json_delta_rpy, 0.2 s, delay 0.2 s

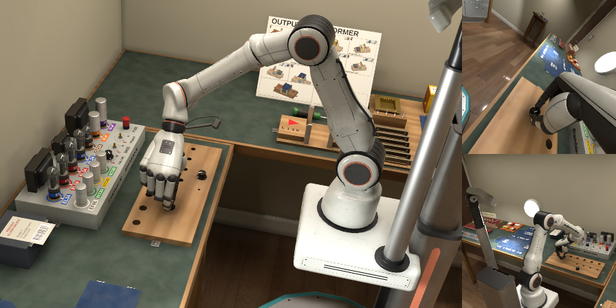R 552 83 50, -1 5 -100, 2 100 5, 6, tips 21 47 176, 22 85 178, 9 63 101, -14 57 90, -30 56 81. Base. Camera 232 1339 1152, 10 -81 -58, -98 -19 9

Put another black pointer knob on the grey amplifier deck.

{"arm": {"position": {"x": 28.5, "y": -24.2, "z": 8.1}, "rotation": {"roll": 0.1, "pitch": -0.2, "yaw": -10.8}, "grip": 0.00, "middle": {"middle_x": 0.1, "middle_y": 0.2, "middle_z": -3.3}, "ring": {"ring_x": 0.1, "ring_y": 1.0, "ring_z": -2.6}, "little": {"little_x": -0.6, "little_y": 0.9, "little_z": -2.5}}}
